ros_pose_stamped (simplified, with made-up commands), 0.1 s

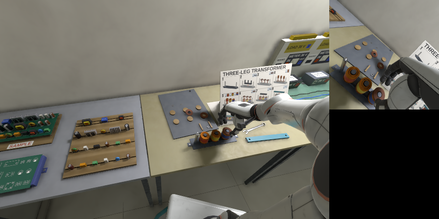R 525 -39 106, 1 -3 -100, 86 51 -1, 52, tips 22 30 176, 33 104 178, 9 104 178, -14 58 94, -31 56 84. Base. Camera 19 173 712, 67 15 -73, 22 -98 0
pose: {position: {x: 0.5253, y: -0.0388, z: 0.1064}, orientation: {x: 0.495, y: 0.869, z: -0.011, w: 0.014}}
gripper: {position: 0.0524}
thumb: {thumb_x: 0.0216, thumb_y: 0.0300, thumb_z: 0.1764}
index: {index_x: 0.0335, index_y: 0.1037, index_z: 0.1780}
middle: {middle_x: 0.0092, middle_y: 0.1036, middle_z: 0.1782}
ring: {ring_x: -0.0138, ring_y: 0.0575, ring_z: 0.0935}
little: {little_x: -0.0307, little_y: 0.0561, little_z: 0.0838}
base: {forward: 0.0000, left: 0.0000, turn_left: 0.000}

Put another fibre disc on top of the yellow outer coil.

pose: {position: {x: 0.5219, y: -0.0121, z: 0.1191}, orientation: {x: 0.552, y: 0.834, z: -0.013, w: 0.013}}
gripper: {position: 0.0527}
thumb: {thumb_x: 0.0217, thumb_y: 0.0297, thumb_z: 0.1764}
index: {index_x: 0.0334, index_y: 0.1041, index_z: 0.1780}
middle: {middle_x: 0.0091, middle_y: 0.1038, middle_z: 0.1781}
little: {little_x: -0.0304, little_y: 0.0557, little_z: 0.0845}
